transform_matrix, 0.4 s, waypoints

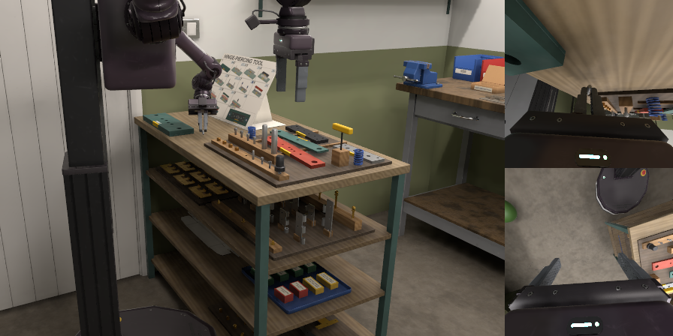R 339 -370 1156, 0 0 -100, 0 100 0, 110. L 307 482 858, -13 -70 -71, 98 -18 0, 7. Base. Camera -51 -1410 1361, 27 91 -33, 96 -28 1
right matrix: -1.000 0.000 -0.002 0.339 0.000 1.000 0.000 -0.370 0.002 0.000 -1.000 1.156; gripper: 0.110
left matrix: 0.130 0.983 -0.131 0.307 0.695 -0.184 -0.695 0.482 -0.708 0.000 -0.707 0.858; gripper: 0.007
base: 0.000 0.000 0.000

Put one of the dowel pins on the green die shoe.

right matrix: -1.000 0.000 -0.001 0.339 0.000 1.000 0.000 -0.370 0.001 0.000 -1.000 1.156
left matrix: 0.180 0.977 -0.114 0.298 0.760 -0.212 -0.615 0.503 -0.625 0.024 -0.780 0.895; gripper: 0.000
